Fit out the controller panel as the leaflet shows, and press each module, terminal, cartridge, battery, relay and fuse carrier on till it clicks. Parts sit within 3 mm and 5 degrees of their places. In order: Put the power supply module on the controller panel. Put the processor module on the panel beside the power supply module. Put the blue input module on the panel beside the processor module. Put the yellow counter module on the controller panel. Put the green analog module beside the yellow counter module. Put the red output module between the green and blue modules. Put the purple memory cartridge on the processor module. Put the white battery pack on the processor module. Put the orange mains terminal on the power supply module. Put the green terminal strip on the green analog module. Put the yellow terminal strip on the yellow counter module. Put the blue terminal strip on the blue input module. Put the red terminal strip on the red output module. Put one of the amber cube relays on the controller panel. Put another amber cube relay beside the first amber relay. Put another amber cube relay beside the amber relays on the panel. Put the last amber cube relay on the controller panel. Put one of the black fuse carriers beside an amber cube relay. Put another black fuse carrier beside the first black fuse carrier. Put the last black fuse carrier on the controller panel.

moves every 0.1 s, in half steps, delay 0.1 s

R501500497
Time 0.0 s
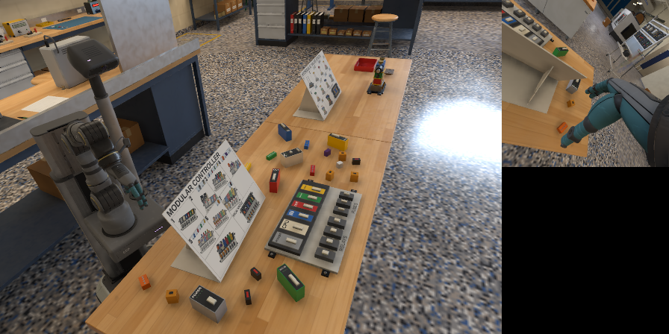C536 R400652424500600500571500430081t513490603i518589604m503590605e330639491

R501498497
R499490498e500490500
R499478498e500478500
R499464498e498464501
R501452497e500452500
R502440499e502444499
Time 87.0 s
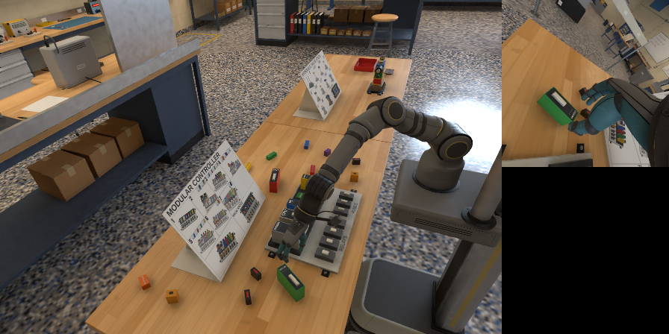C536 R514693392500600500418500443046t512510605i518568605m503568605e589618458

R490548471
hold
hold
R498504501
hold
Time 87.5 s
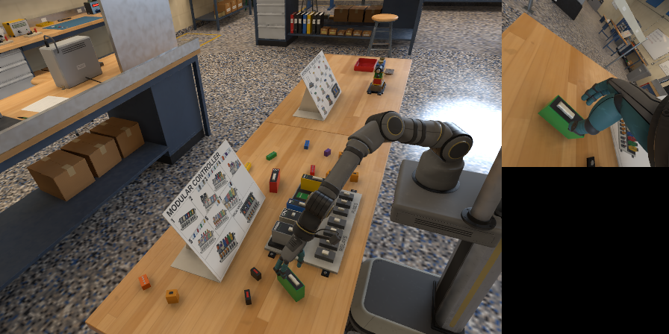C536 R512699388499600500416499445046t512510605i518568605m503568605e588623454

hold
R499522503502502499500
R499544503
R499556503501502497500
R499554503t500504500i500497500m500498501
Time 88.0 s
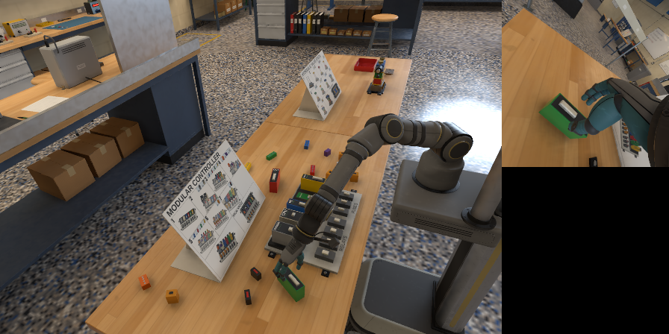C536 R512704388500600501416500446046t512510605i518568605m503568605e587626453

R501538502t500510500i500492500m500492501
R501524502t500502500i500497500m500497500
R501512502t501509499i500495499m500498499
Rt500501500i500498500m500497500
Rt500504500i500496500m500495500
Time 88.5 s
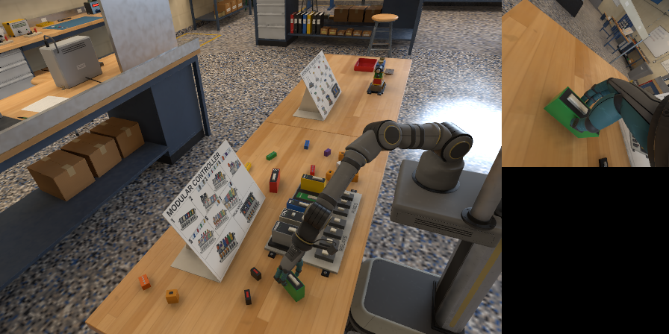C536 R512709388500600500416501446033t513517604i518562605m503563605e586629452

Rt500497500i500497500
Rt500501500i499500500m500499500
Rt501511498i500495499m500497499
Rt502522494i500488497m500494498
Rt502527491i500484495m501491497
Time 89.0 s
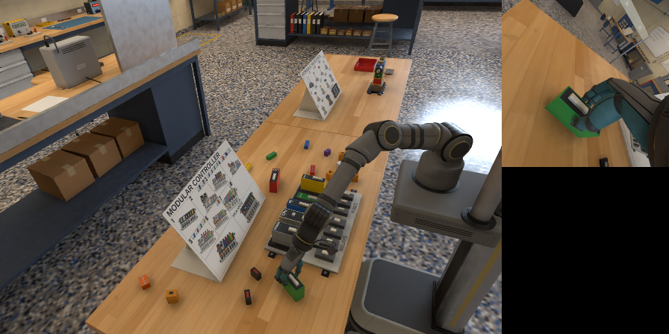C536 R512710388500600500416501446028t513520604i518560605m503560605e586629452

R501498502t502525492
R502498504i499483495m500489497
Rt502525491
hold
Rt502524492i499485496m501491497
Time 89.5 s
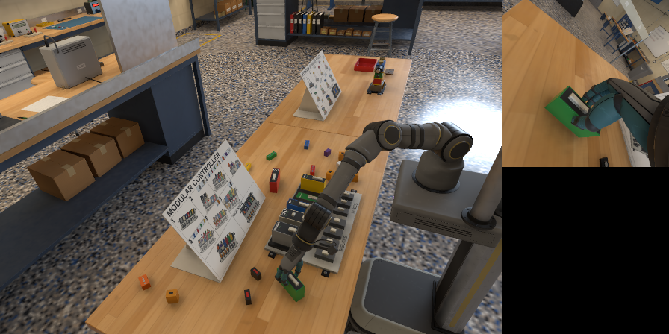C536 R512710388500600500416501446026t513520604i518559605m503559605e586629452

Rt502523493
Rt502521493i499486496m501492497
Rt502519494i500488497
R499488503t501510498i500494499m500496499
R501468502t500501500i500499500m500500501
R501450502t500499500i500501500m500501500
R501436502t500499500i500502500m500502500
R501444502t500499500i500502500
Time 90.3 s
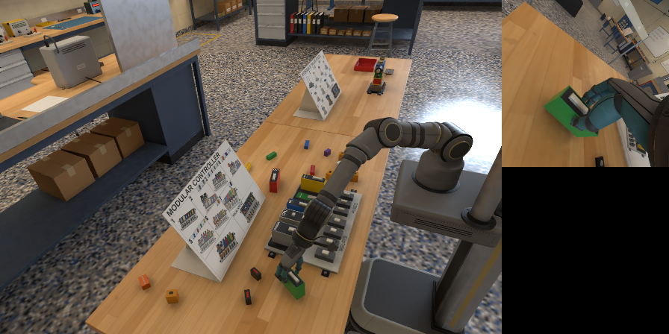C536 R512704389500600500416500446031t513518605i518561605m504561606e587626453

R501462502t500498500i500503500m500503500
Rt500492500i500508500m500508500
Ri500507500m500507500
Ri500504500
hold
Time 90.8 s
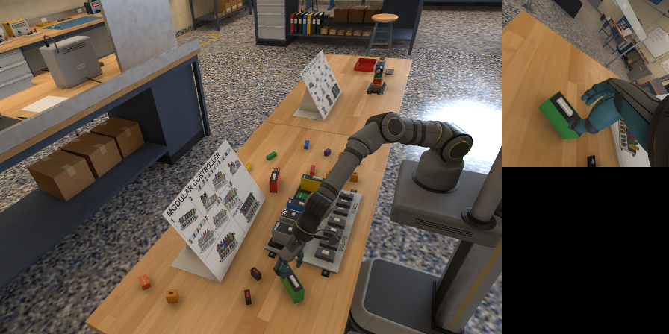C536 R512700389500600500416501446046t513510605i518568605m504569606e588624454

hold
R500484500498514501500
R501474497498526501500
R500482496499530503500
R500502496501526502500
R501514497
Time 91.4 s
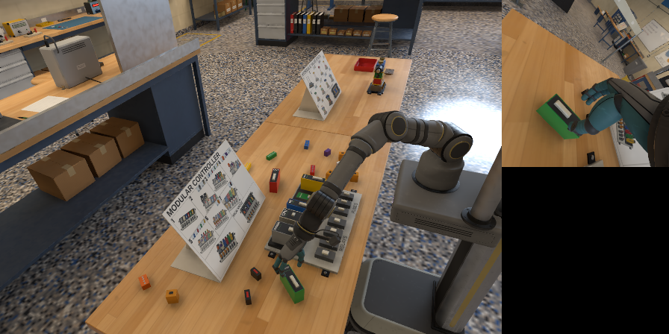C536 R512697388500600500410500456046t513510605i518568605m504569606e590621450

hold
R501504502500504500500
R501500502
hold
hold
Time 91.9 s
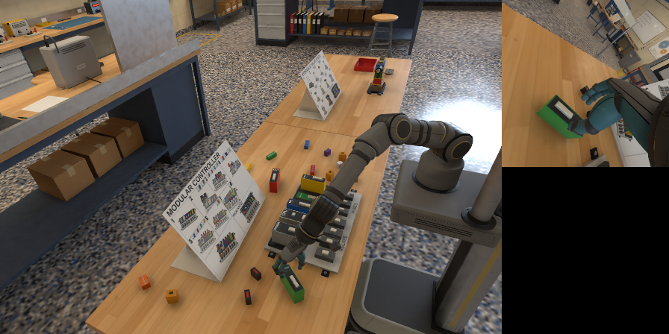C536 R512699388500600500408500461046t513510605i518568605m504569606e590621448

R504522500
R506544499498498501500
R506558499
R504554500t500504500i500497500m500497500
R503538501t500510500i500492500m500491500
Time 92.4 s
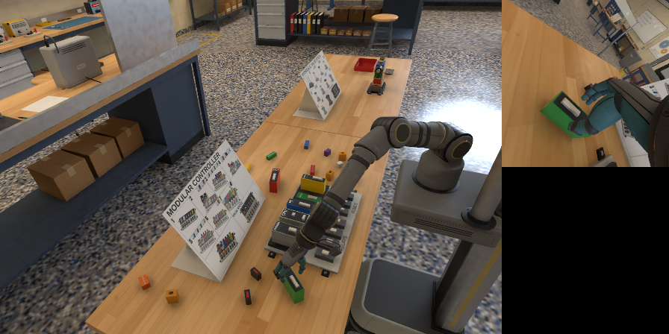C536 R513706387499600500408499461045t513511605i518568605m504569606e589624446

R501524502t500504500i500498500m500499499
Rt500512498i500493499m500496499
R499504503t500503500i500496500m500495500
Rt499500500i500495500m500495500
R501500502t500496500i500501500m500495500
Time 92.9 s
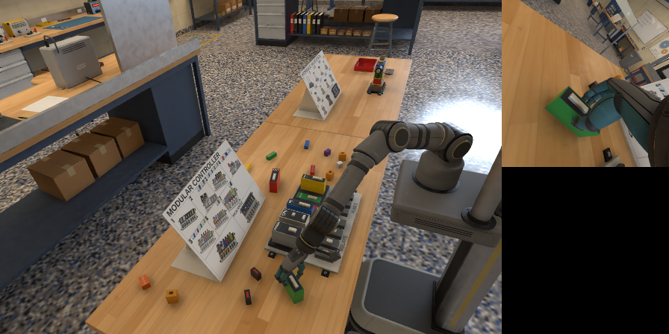C536 R513709387499600499408499461030t513518604i518561605m504561606e589626446

Rt501509498i500496499m500499499
Rt502520495i499489497m500495498
Rt502527491i499484495m500492497
Rt502524492
R501494502t502524492i500483495m500490497
R502470504500496500500
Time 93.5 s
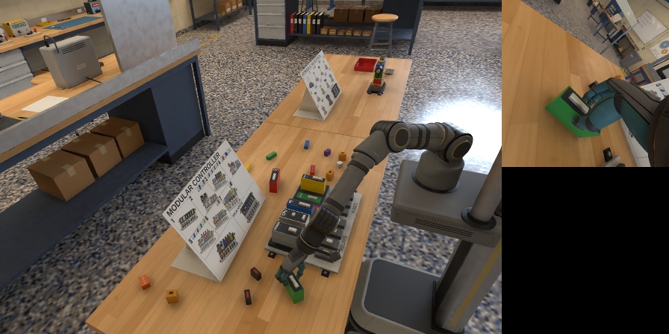C536 R513710387499600499408499461027t513521604i517560605m503560605e589626446

R502440508500492500500
R507406526500482500500
R514388545500474500500e507440584
R521386572500468500500
R528394594500466500500
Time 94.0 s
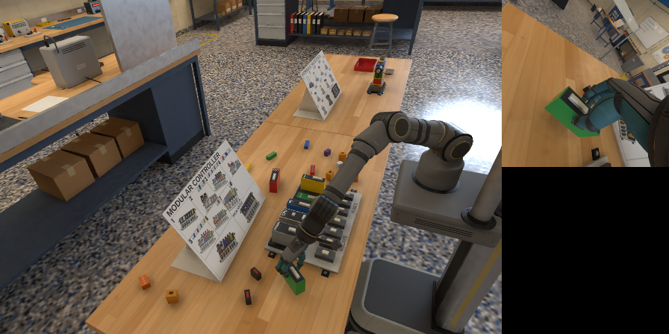C536 R514699390499600500411499454026t513520604i518559605m503560605e590619452

R534410611500464500500
R539424624499464498500
R541440632499462498500
R542450638499462498500
R543462640500462500500
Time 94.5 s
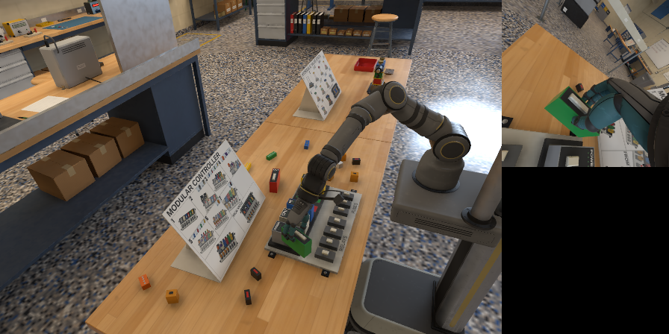C536 R520681413500600499425499433026t513520604i518559605m503559605e597609482

R544470642500464500500
R544478644500464500500e552534624
R544486644499464498500
R543494644499464498500
R544502644499466498500
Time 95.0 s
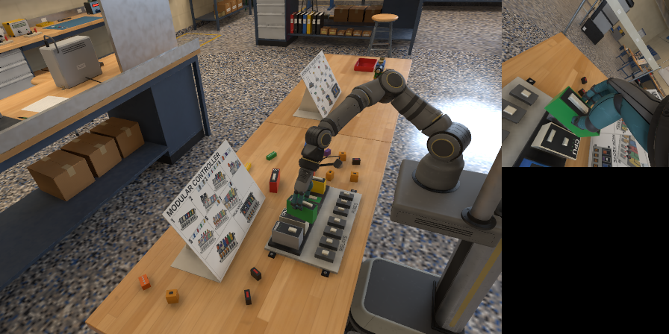C536 R528677439499600500443499418026t513520604i518559605m503559605e606614505

R544510644499474498500
R544518644
R544530642
R543544636e562540556
R537562620e553546547
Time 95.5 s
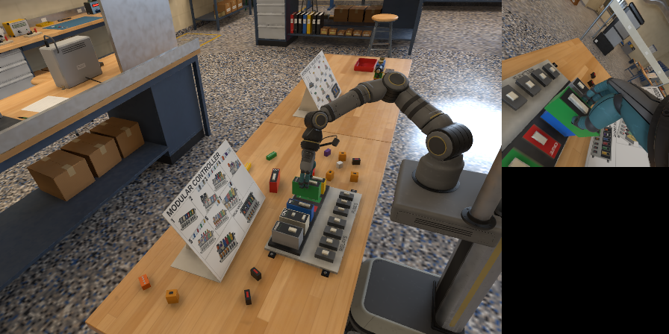C536 R535680467500600499455499411026t513520604i518559605m503559605e618621519

R532576603e541552540
R523582571
R513580543
R506558520
hold
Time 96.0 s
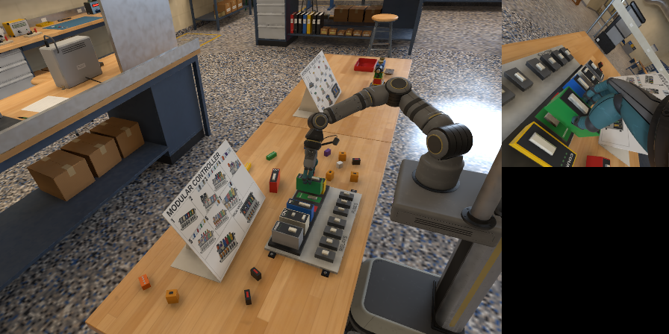C536 R540694483500600499455499411026t513520604i518559605m503559605e623630525

hold
hold
hold
hold
R502508499501500502500
R502518499502500504500
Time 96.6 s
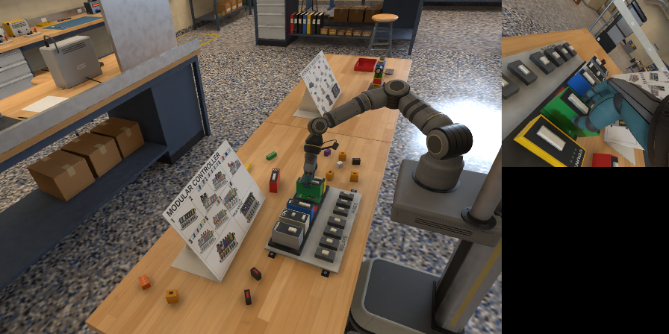C536 R540697483500600499455500411026t513520604i518559605m503559605e623631525

R502526499
R502528499
R500528500
R500530500
R500532500
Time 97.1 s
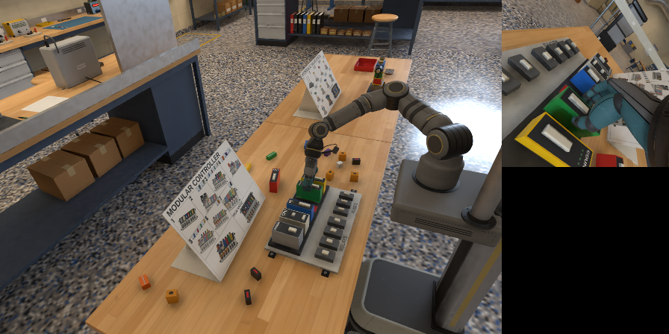C536 R540702483499600500455500411026t513520604i518559605m503559605e623633525

R500536500
hold
R500526500t503526491i499485496m500493498
hold
hold
R500510500
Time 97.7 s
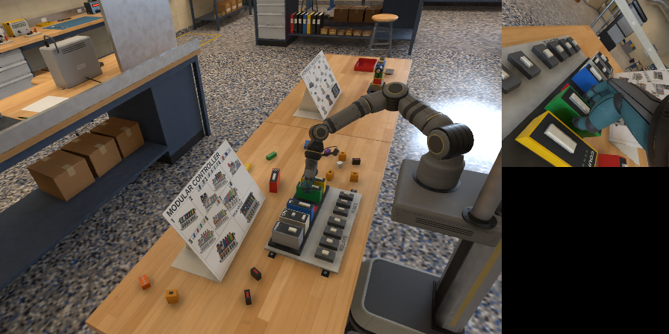C536 R540704483498600500455499411026t512519604i518558604m503558604e622633525

R500498500t502520494i499489497m500495499
R500496500t501507499i500496500m500498500
Rt500499500i500501500m500500499
Rt500499500m500501500
Rt500499500i500502500m500502500
Rt500499500i500502500m500502500
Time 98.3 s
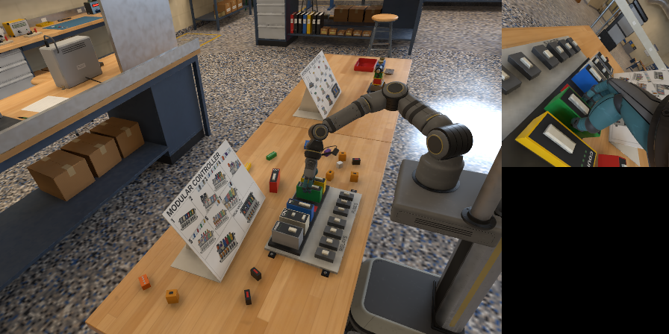C536 R540703483499600500455500411031t512517604i518560605m503560604e622633525

R500496500t500498500i500502500m500503500
R500472500500502500500t500492500i500507500m500506500
R499446503500506500500t500493500m500506501
R490436512500518500500t501496500i500505501m500505501
R481440519500532500500i500503501
R468454530500542500500
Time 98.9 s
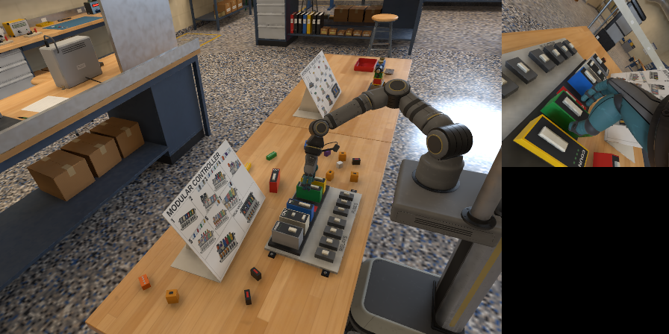C536 R540698483499600500453500412045t512510604i518567605m503567605e624629525

R460466536500548500500
R456478541500550500500e495470487
R454484542500552500500e490474485
R453488544500552500500e486472482
R451492545500552500500
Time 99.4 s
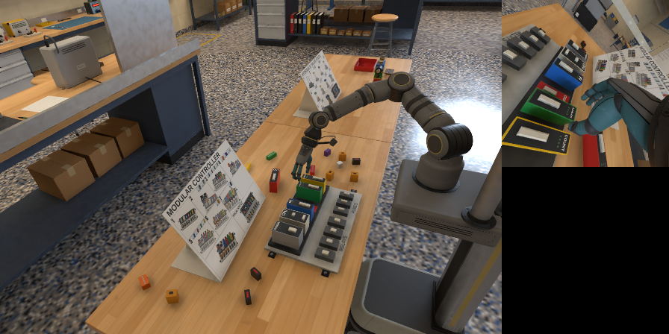C536 R532691490500600501426500433046t513510604i518569606m503568605e624621522

R451494545500552500500
R451496545500552500500
R453498544500552500500
R451498545501550502500
R451500545501550502500
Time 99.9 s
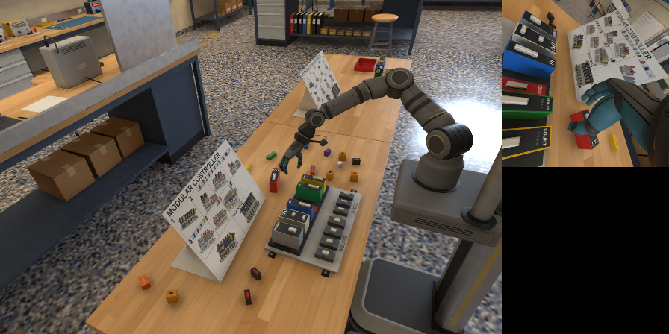C536 R524690498500600500409501459046t513510604i518569606m503568605e620617517

R450502543501550502500
R452506543500552500500
R453508544500552500500
R455514543500552500500
R456520541503550501500
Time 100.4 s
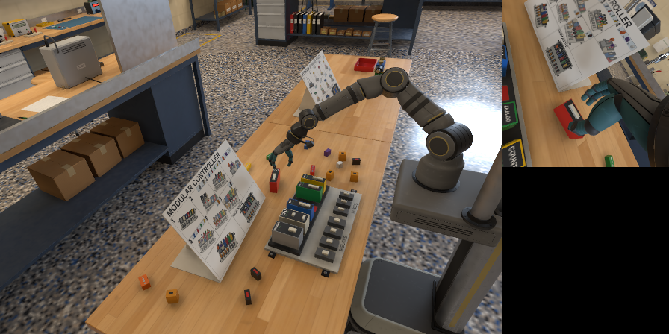C536 R514691506501600500400501492046t513510604i518569606m503568605e612613509

R465534532503544501500
R475544522503534501500
R487538514501522502500
hold
hold
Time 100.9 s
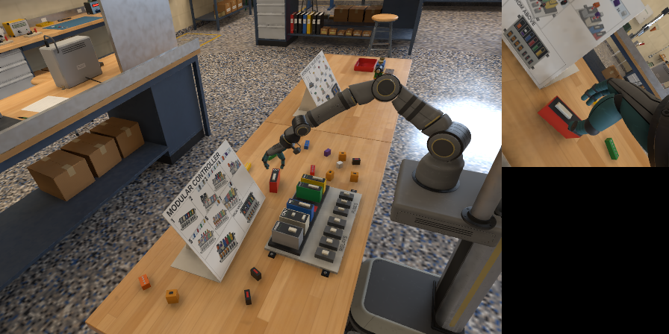C536 R507698512501600500402501520046t513510604i518569606m503568605e602615501

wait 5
R500500500
hold
hold
R504524498
R505546497500502500500
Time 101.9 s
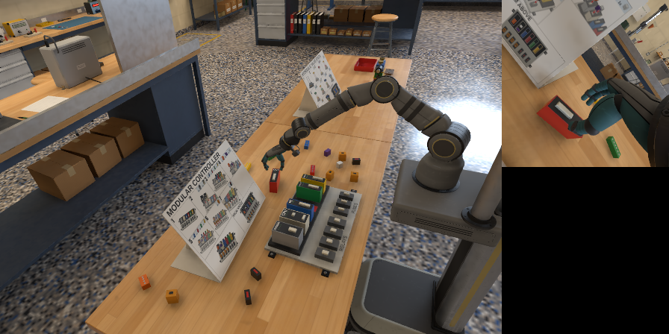C536 R507699512500600500402500521046t513510604i518569606m503568605e602615501

R505558497
R502554499t500504500i500497500m500497500
R503538501t500509500i500492500m500492500
R500524500t500502500i500497500m500497500
Rt500508499i499495499m501498499
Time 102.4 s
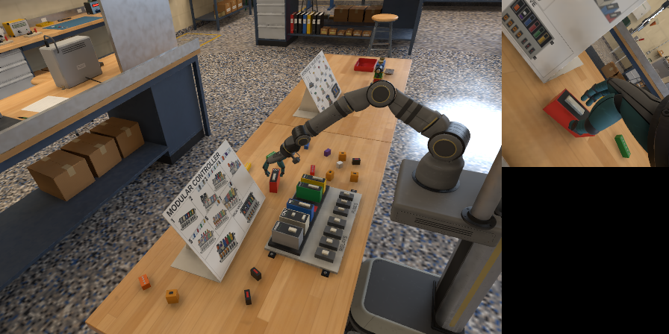C536 R508707512500600500402500522039t513513604i518566606m503565605e599618500

Rt500501500i500497500m500498500
Rt500503500i500495500m500495500
Rt500502501i500495500
Rt500503500i500500499m500496500
Rt500507499i500495499m500499500
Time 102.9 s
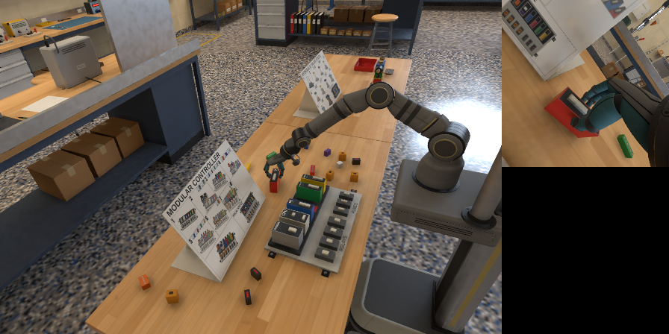C536 R508709512500600500402500522030t513518605i518560605m503560605e598619499

Rt501517495i499489497m500496498
R501500502t502526491i499482495m501492497
R501494502
R501470502500494500500i500481494m500490497
R502440499500486500500t502525492m500490497e534488532
R503406496500472500500e551486548
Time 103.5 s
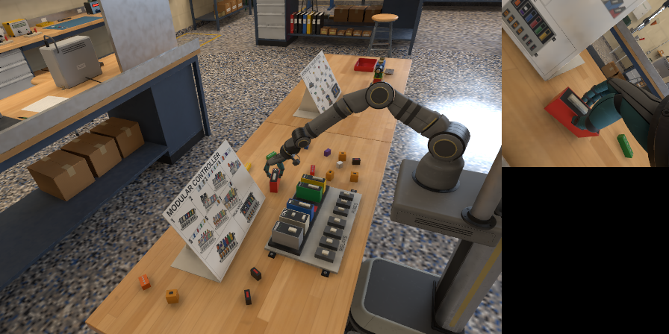C536 R508708512500600500402500521026t513520604i518559605m504560605e599618500

R507386492500462500500e560486555
R511372486500454500500e560486550
R516370478498450501500e555484541
R522372468498448501500t503526491i498483495m500491497e550484531
R530376458498448501500
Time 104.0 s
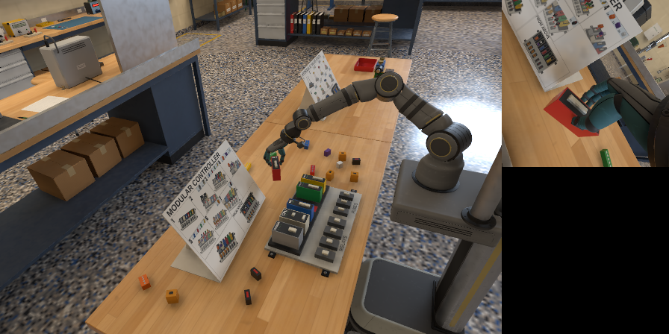C536 R509686509500600501400500495026t512519604i519558605m504559605e611614510

R536386443500446500500
R545398430500446500500
R554418416499448498500
R560440406499448498500
R564470397499448498500
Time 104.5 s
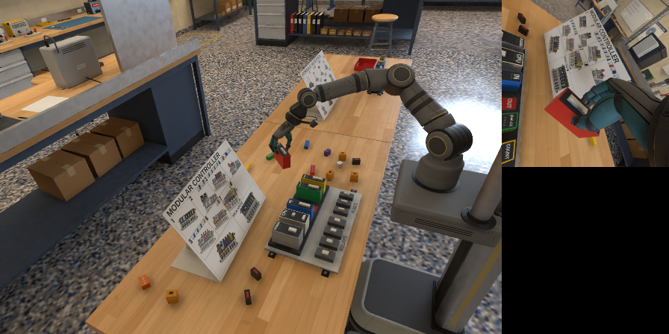C536 R516668499500600501406500465026t512520604i518558605m503559605e617611511

R566500396499448498500
R563532400497448499500e518514522
R559560409497448499500e505530527
R550584423497448499500e491548531
R540600437499448498500e480560531
